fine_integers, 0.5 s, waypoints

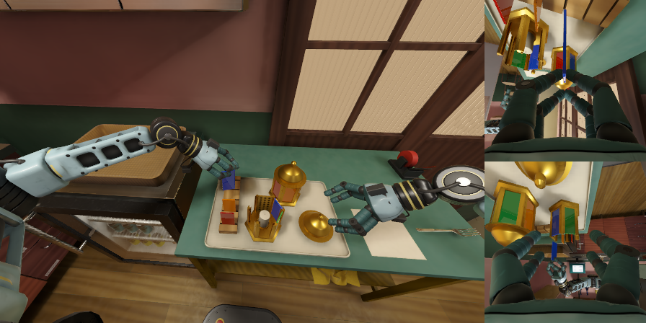R 375 -222 1016, 11 70 -71, -99 16 0, 69, tips 19 -43 131, 19 43 131, -19 43 131, -19 -43 131. L 491 73 1031, 20 -66 -73, 95 31 -1, 0, tips 19 6 130, 19 -9 130, -19 -6 131, -19 5 131. Base. Camera 135 6 1411, 72 6 -70, 8 -100 0
37479,-22184,101630,-15956,18742,6607,6949,1875,-4267,13074,1857,4302,13117,-1857,4278,13064,-1857,-4275,13110,49138,7267,103054,14512,20022,-5926,0,1856,639,13043,1857,-855,13036,-1857,-602,13058,-1857,476,13069,0,0,0

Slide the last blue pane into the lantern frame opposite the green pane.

37524,-22212,101614,-15956,18745,6600,6964,1874,-4288,13074,1857,4353,13107,-1857,4329,13054,-1857,-4293,13075,47515,4197,107187,10180,22685,-3969,0,1856,-291,12620,1857,633,12311,-1857,908,12243,-1857,-1019,12265,38,50,-2
